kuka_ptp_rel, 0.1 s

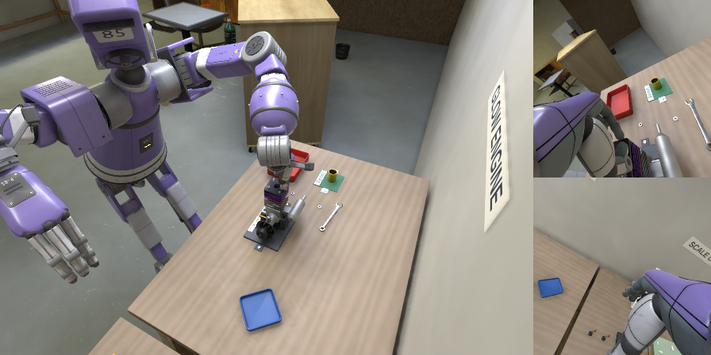R joints 29 113 20 105 105 -71 23, 447 -381 385, 0 0 -100, 100 0 0, 96, tips 15 -12 123, 21 106 124, 4 106 125, -13 107 122. L joints 138 11 -128 78 115 -102 170, 505 131 160, 0 0 -100, 46 -89 0, 0, tips 17 -34 106, 19 -55 108, 6 -44 72, -10 -40 64. Torso joints 442. Base. Camera 876 -425 796, -46 58 -68, 79 61 -1

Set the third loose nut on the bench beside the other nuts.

L: PTP_REL {A1 0.20, A2 0.02, A3 0.11, A4 -0.03, A5 0.09, A6 -0.23, A7 -0.08}
L: GRIP(0.0)
L: SET_thumb({thumb_x 0.1, thumb_y -1.8, thumb_z -0.6})
L: SET_index({index_x 0.9, index_y 2.1, index_z -1.1})
L: SET_middle({middle_x 0.0, middle_y 0.0, middle_z -1.1})
L: SET_ring({ring_x 0.0, ring_y 0.0, ring_z -1.8})
